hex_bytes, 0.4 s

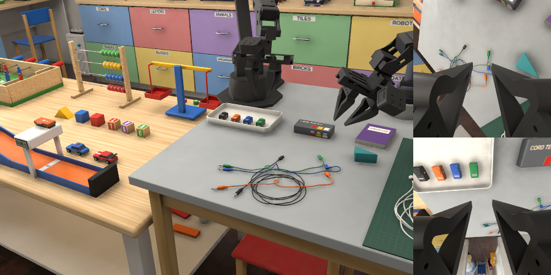R 121 398 1029, -11 97 -23, 86 -2 -51, 30. L 282 403 839, -49 85 19, 87 49 3, 28. Camera 1275, -3 45 89, 100 6 0

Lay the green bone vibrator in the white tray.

78A8377637F97F98078B38197FC72880A7EF7F194C
